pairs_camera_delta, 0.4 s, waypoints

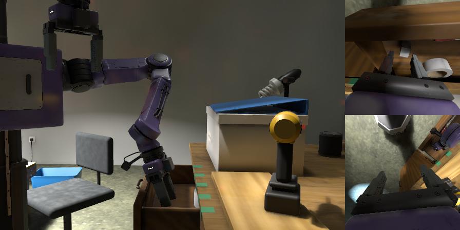R -216 -109 657, -1 100 9, 72 -5 69, 94. L -12 245 863, 33 94 -1, 26 -9 96, 46. Camera 1100, 1 -100 -9

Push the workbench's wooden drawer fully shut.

R: position x=-1 y=+0 z=-1 rotation rx=+0.0 ry=+0.0 rz=-0.1 | L: position x=-86 y=-47 z=-32 rotation rx=+0.5 ry=-7.6 rz=-9.7
